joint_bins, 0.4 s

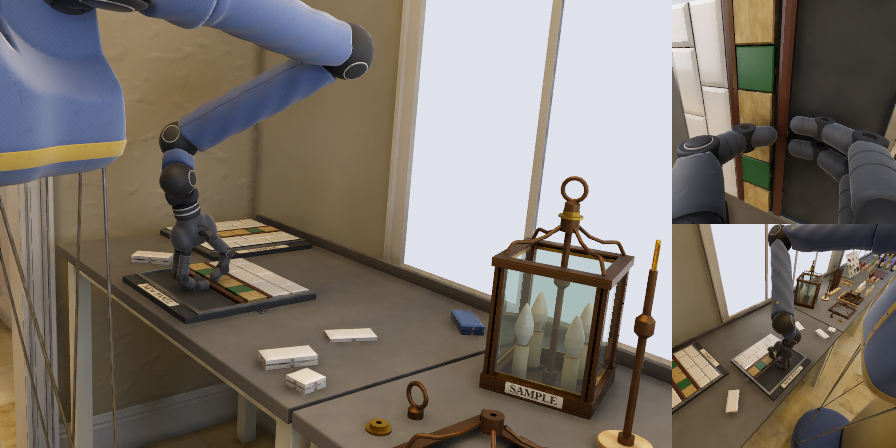R joints 82 13 -130 123 -71 -44 42, 500 -68 24, 30 -10 -95, -90 31 -32, 14, tips 0 -20 159, 15 17 160, -15 16 160. Torso joints 855. Base. Camera -726 -1179 553, 83 52 -22, 54 -84 6

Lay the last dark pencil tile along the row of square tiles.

129 130 128 125 129 128 123 25 128 128 128 128 128 128 128 129 128 128 128 128 128
